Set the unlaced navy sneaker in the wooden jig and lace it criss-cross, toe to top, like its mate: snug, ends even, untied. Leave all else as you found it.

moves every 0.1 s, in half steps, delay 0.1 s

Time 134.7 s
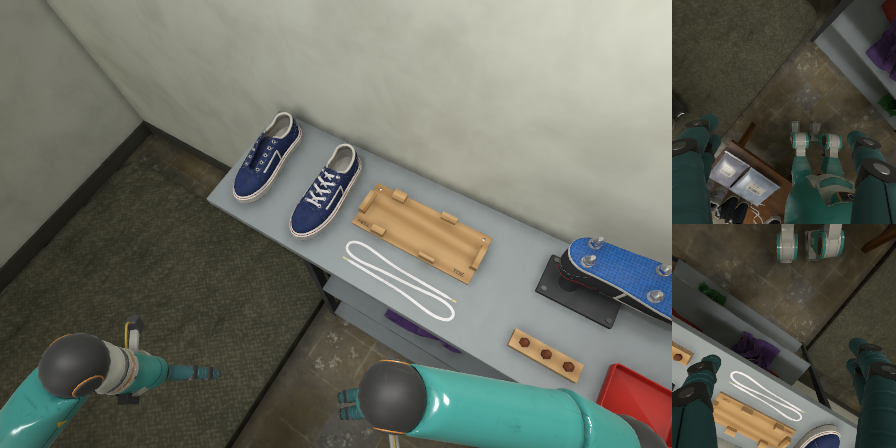C564 R506673251499600500401499490126t500425646i512574647m488574647e573643235 L413674259500600501599500512126t500575645i512426647m488426647e368646207

hold
E498510
E494535
E488568
E483597
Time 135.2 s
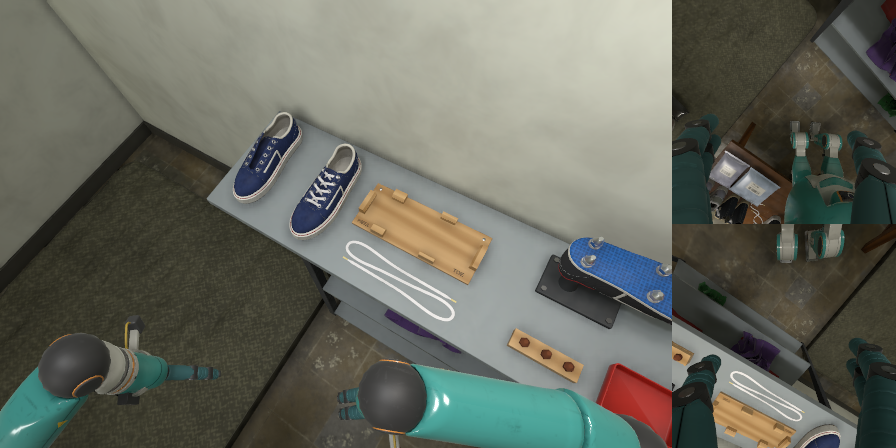C564 R506673251499600500401499490126t500425646i512574647m488574647e573643235 L413674259500600500599500512126t500575645i512426647m488426647e368646207

E481611
E482606
E486581
hold
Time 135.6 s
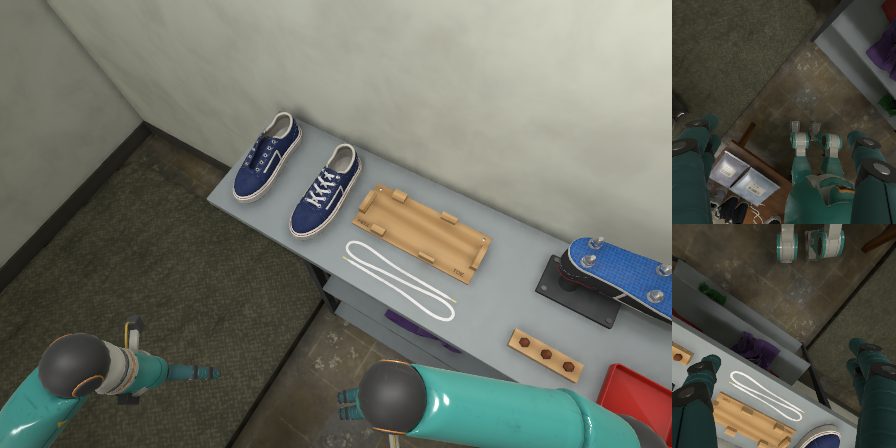C564 R506673251499600500401499490126t500425646i512574647m488574647e573643235 L413674259500600501599500512126t500575645i512426647m488426647e368646207

hold
hold
hold
hold
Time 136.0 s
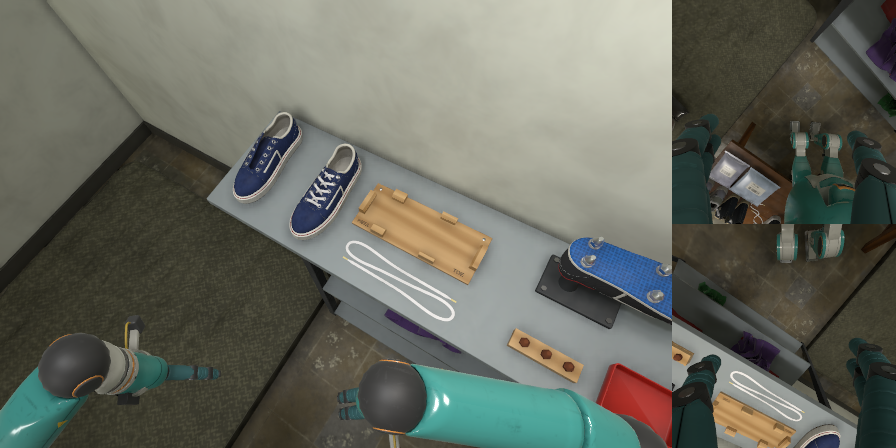C564 R506673251499600500401499490126t500425646i512574647m488574647e573643235 L413674259500600501599500512126t500575645i512426647m488426647e368646207

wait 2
R500498500 L500498500
R500492500e497502507 L500492500e499502504
R500484498e496502513 L500482498e499500510
R500476498e494496515 L500474498e499492510
R500466498e494486511 L500466500e501482508
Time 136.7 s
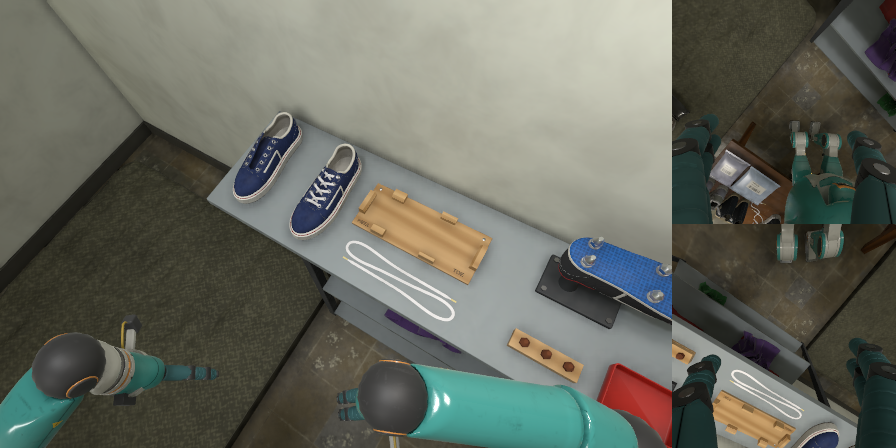C564 R506669251499600501401499490126t500425646i512574647m488574647e572643237 L413670259500600501599500512126t500575645i512426647m488426647e368645209

R500458500e493478509 L500460500e503474506
R500452500e491472505 L500452500502500500500e504464501
R500448500502500500500e490468503 L500448500e508458499
R500450500e492464499 L502450498e508456497
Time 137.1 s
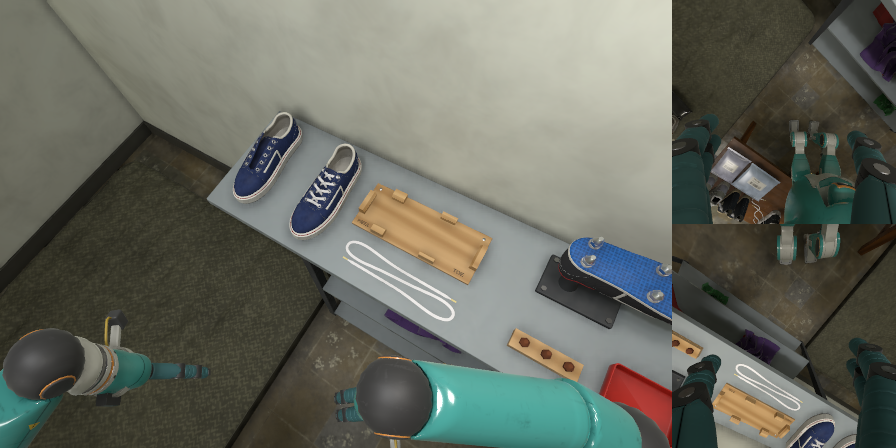C564 R506659251499600501401499490126t500425646i512574647m488574647e570637239 L412660259500600501599499512126t500575645i512426647m488426647e369638209

R500456500e495462497 L502456500e508456497
R500460500e499460494 L500458500e505458495
R500462500e501460492 L500462500e504460497
R500460500e499458492 L500460500e503458495
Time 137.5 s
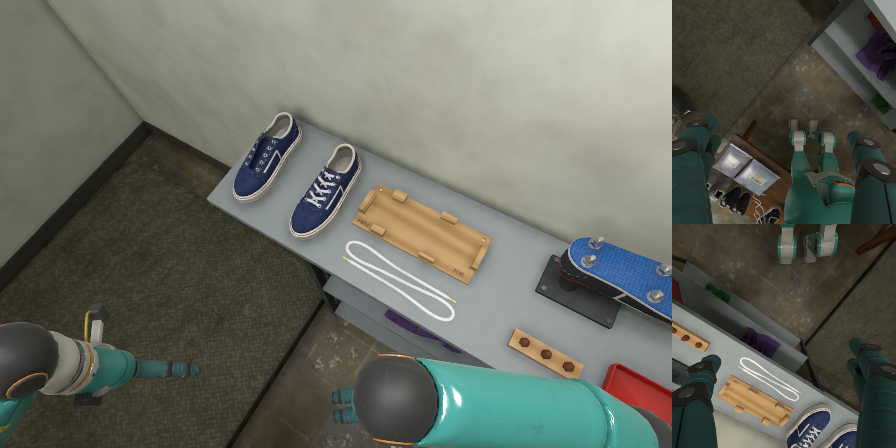C564 R506650251499600501401500490126t500425646i512574647m488574647e569628237 L413650259500600501599499512126t500575645i512426647m488426647e371629209

R500456500e499458492 L500456500e505456495
R500458500e499458492 L500458500e505458495
R500460500e499460494 L500460500e503460495
R500456500e499458494 L500456500e503456495
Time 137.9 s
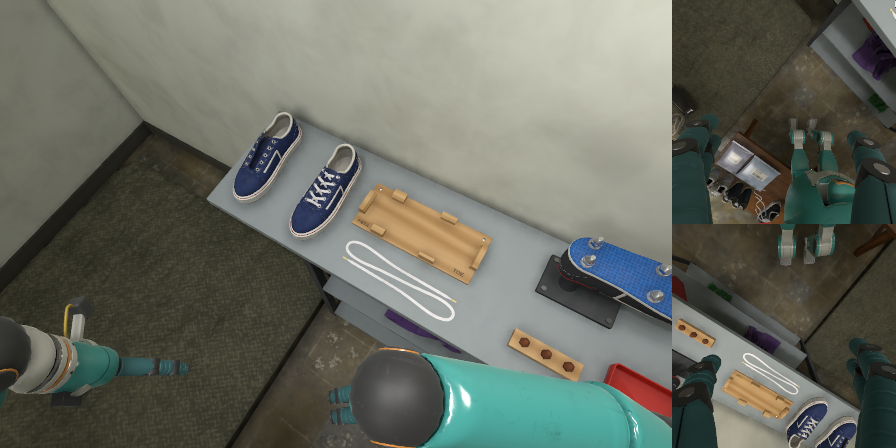C564 R506640251500600501401500490126t500425646i512574647m488574647e569619236 L413641259500600501599499512126t500575645i512426647m488426647e372619208

R500454498e499454492 L500454500e505454493
R500456498e499456492 L500456498e505456493
R500456498e499458492 L500456498e505456493
R500458500502500500500e501458492 L500456498502500502500e503458495
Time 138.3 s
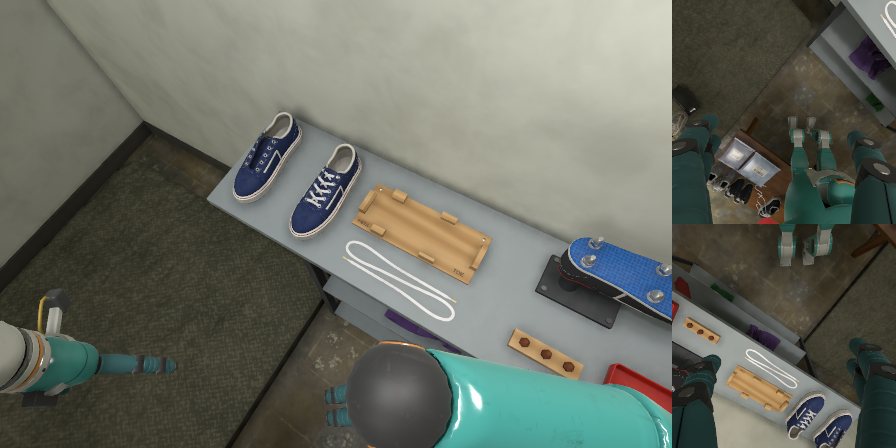C564 R506631250499600501401500490126t500425646i512574647m488574647e569609234 L413631259500600501599499512126t500575645i512426647m488426647e373609206

R500454498e499454490 L500454498e505454493
R500454498e498454488 L502454498e507454493
R500456498e498456488 L502456500e507456493
R500456498e498458488 L500456500e507456493
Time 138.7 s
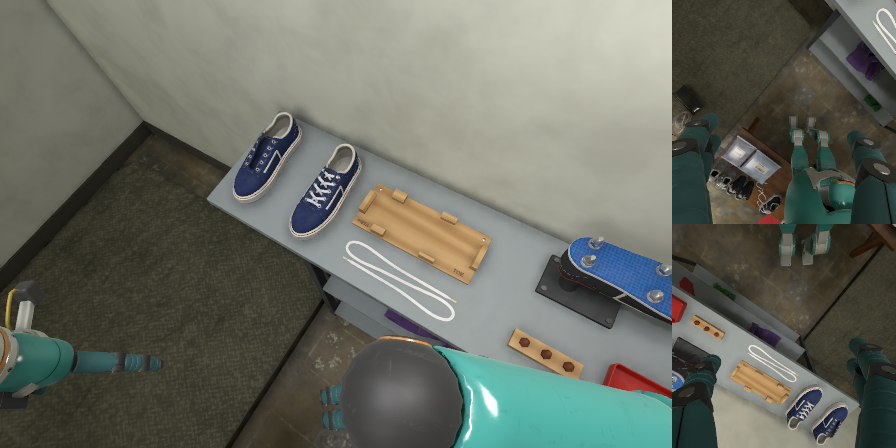C564 R506621250500600502401500490126t500425646i512574647m488574647e568600232 L413621258500600502599500512126t500575645i512426647m488426647e374600205

R500454498e498456486 L500454500e509454491
R500454500e497456482 L502454498e510454488
R500460500e495460482 L500458498e510458486
R500468500500500500500e496468484 L500466500e511464490
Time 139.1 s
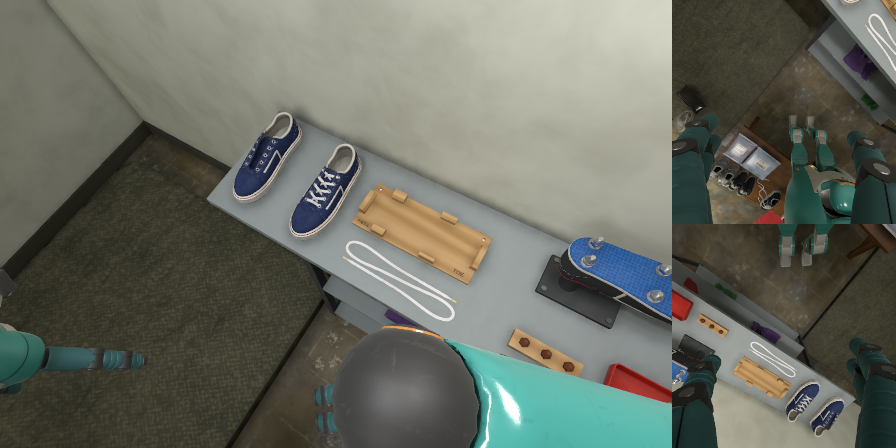C564 R506611250499600502401500490126t500425646i512574647m488574647e567590228 L413612258500600502599500512126t500575645i512426647m488426647e377590203

R500472502e496472484 L500474502e513470492
R500478502e496478486 L501480504e513480492
R498484502e495480482 L499484504500500500500e515482492
R499488504498500500500e494476475 L501488504500500498500e518476485
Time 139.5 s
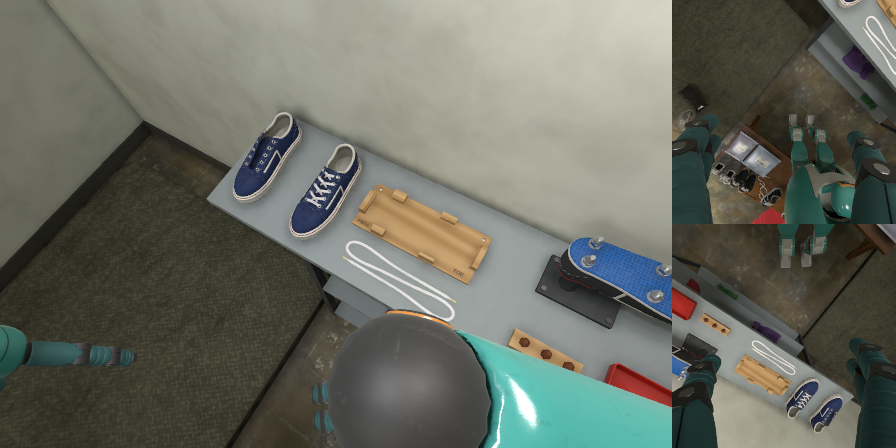C564 R506606250500600502401500490126t500425646i512574647m488574647e566585225 L413607259500600502599500512126t500575645i512426647m488426647e380584201

R499500506e496486484 L499502506498500498500
R499512508496500501500 L499514506
hold
L500490500
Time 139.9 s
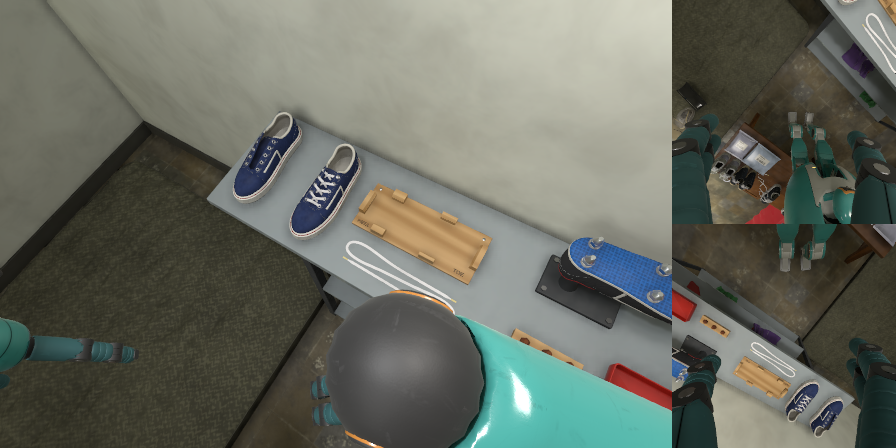C564 R506608252499600499401499490126t500425646i512574647m488574647e565584224 L413609260500600500599500512126t500575645i512426647m488426647e381584201

hold
R501494494502500500500
B502501497
B509505490
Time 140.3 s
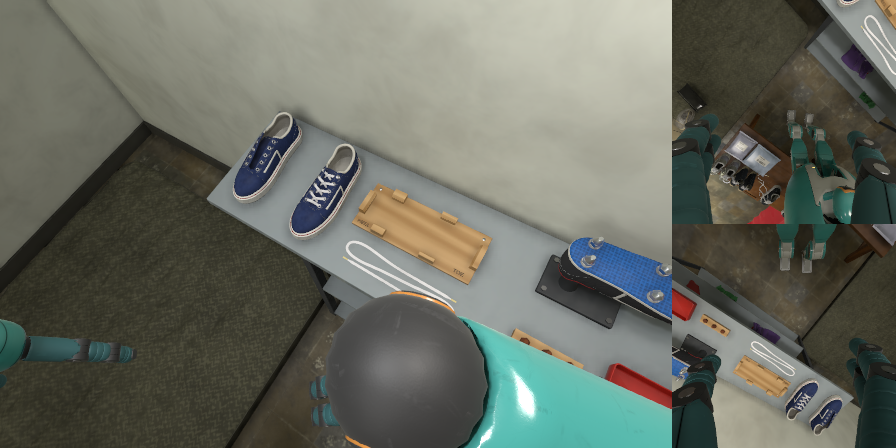C564 R506607251499600500401499490126t500425646i512574647m488574647e565583223 L413608259500600501599499512126t500575645i512426647m488426647e381583201

B518510480
B527515470
B536519460
B543523452
